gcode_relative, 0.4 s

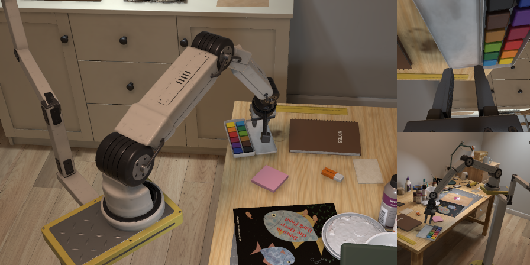R 670 222 72, 21 37 -91, -87 49 0, 24. Camera -288 -844 1209, 44 64 -63, 80 -60 -5

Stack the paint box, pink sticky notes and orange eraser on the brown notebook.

G91 G1 X9.7 Y7.4 Z-43.4 A0.0 B-0.1 C0.6 S23.9
